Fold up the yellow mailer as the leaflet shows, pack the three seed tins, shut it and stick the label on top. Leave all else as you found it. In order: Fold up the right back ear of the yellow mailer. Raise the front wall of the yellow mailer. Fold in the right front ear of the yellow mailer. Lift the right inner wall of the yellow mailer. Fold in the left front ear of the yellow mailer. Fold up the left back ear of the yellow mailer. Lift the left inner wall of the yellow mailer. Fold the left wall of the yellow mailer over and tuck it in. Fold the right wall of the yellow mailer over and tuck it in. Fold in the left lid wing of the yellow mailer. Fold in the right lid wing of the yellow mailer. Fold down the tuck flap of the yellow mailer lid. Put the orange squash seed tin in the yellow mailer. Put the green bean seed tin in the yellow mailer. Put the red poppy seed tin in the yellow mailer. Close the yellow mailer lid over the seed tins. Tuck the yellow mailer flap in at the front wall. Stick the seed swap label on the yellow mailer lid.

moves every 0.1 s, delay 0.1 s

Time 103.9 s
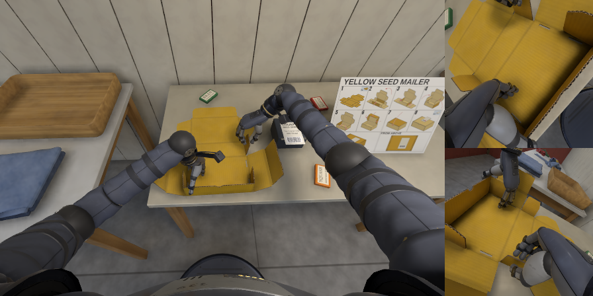C554 R526655370501598482400501499015t515532623i521562625m504563625r488565622l472567609e571594309 L477661328489588453480452415096t516508623i521394624m504394625r487393621l472397603e415616280 E500555

Ri500501500
hold
R500502502
R500503503
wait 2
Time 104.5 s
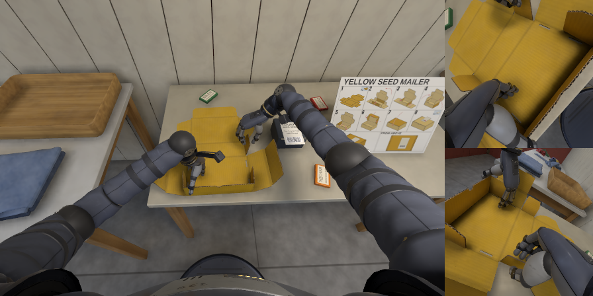C554 R526655370501598482400501499021t515529624i521565625m504565625r488565622l472567609e570594310 L477661328489588453480452415096t516508623i521394624m504394625r487393621l472397603e415616280 E500555

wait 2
Rt500504500i500495500m500495500r500494500l500495500
hold
Rt500504500i500495500m500495500r500494500l500495500
Rt500504500i500495500m500495500r500494500l500495500
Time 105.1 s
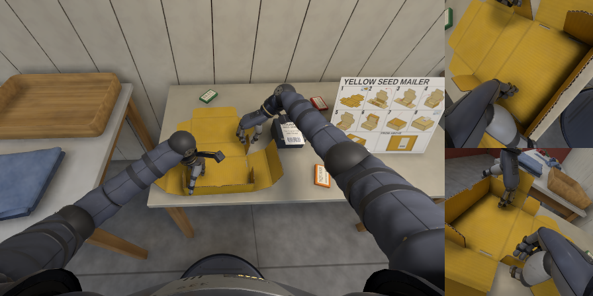C554 R526655371501598482400501499015t515531624i521561625m504561625r488561622l472564609e570594310 L477661328489588453480452415096t516508623i521394624m504394625r487393621l472397603e415616280 E500555

Ri500495500m500495500r500494500l500495500
Rt500504500i500495500m500495500r500494499l500495500
Rt500504500i500494500m500494500r500495499l500495500
Rt500502500i500495500r500499500l500495500
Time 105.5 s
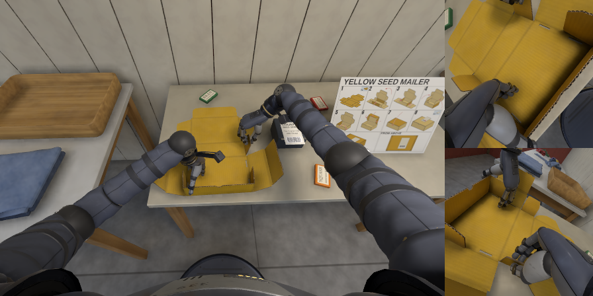C554 R526655371501598482400501499005t515535624i521555626m504555626r488554622l472558609e570594310 L477661328489588453480452415096t516508623i521394624m504394625r487393621l472397603e415616280 E500555

Rt501511496i500494497m500498498r500498499l501495500
Rt503527488i499488493m501495496r501496498
Rt506539477i498482488m501490493r501493497
Rt506538478i498481489
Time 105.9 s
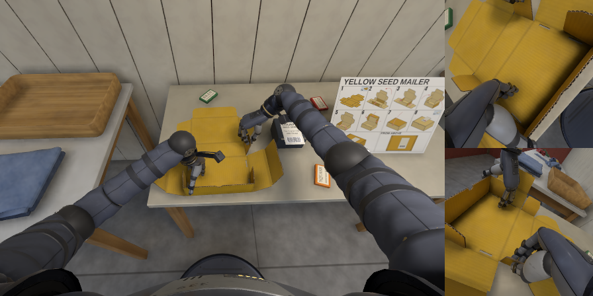C554 R526655370501598482400501499000t515538624i521551625m504553625r487554622l473552609e570594310 L477661328489588453480452415096t516508623i521394624m504394625r487393621l472397603e415616280 E500555

Ri498480490m500488494l500499500
hold
Rr501492496
Ri498480489
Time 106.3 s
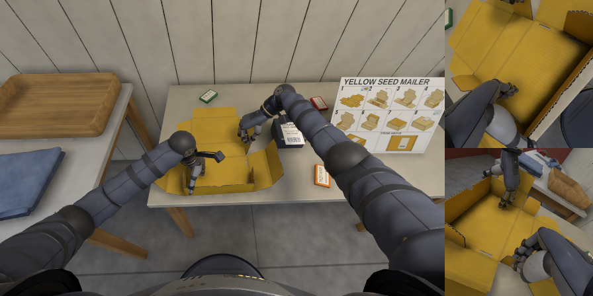C554 R526655370501598482400500498000t515540623i521551624m503553625r487554622l473551609e570594310 L477661328489588453480452415096t516508623i521394624m504394625r487393621l472397603e415616280 E500555

R501501502500501500500
hold
hold
Lm499478494
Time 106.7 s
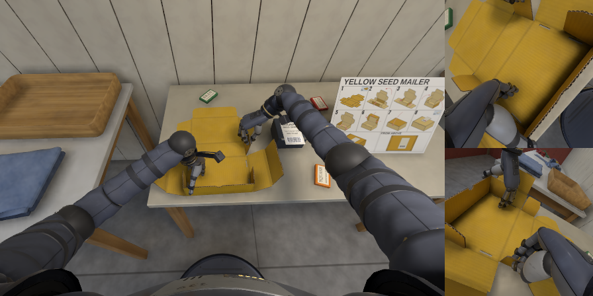C554 R526655370500598483400500499000t514539623i521550624m502553625r487553622l473550609e571594309 L477661328489588453480452415096t516508623i521394624m504394625r487393621l472397603e415616280 E500555

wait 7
Lt500500501
hold
Lt500499500
Lt500498500
hold
Lt500498501
hold
Ri498481490m503487493r502492496
Lt500499500
Lm500478494
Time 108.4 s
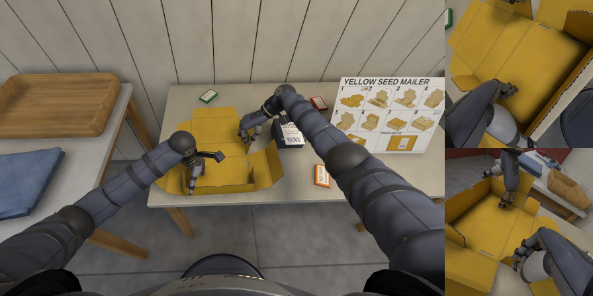C554 R526655370500598483400500499000t515539623i521551624m504553625r487553622l473550609e571594309 L477661328489588453480452415096t516509623i521394624m504394625r487393621l472397603e415616280 E500555

Rm496490495
Lt499498500
hold
R500501503m501488494 Lt499499500
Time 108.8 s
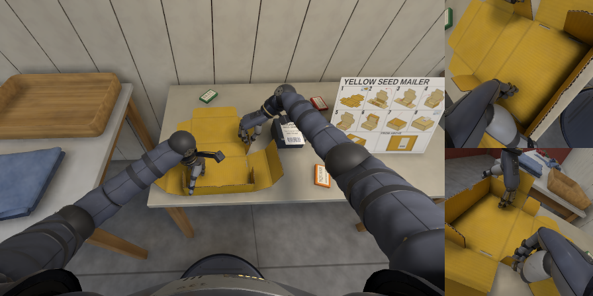C554 R526655370500598483400500499000t514539623i521551624m504553625r488554621l473550609e571594309 L477661328489588453480452415096t516509623i521394624m504394625r487393621l472397603e415616280 E500555

hold
hold
hold
hold
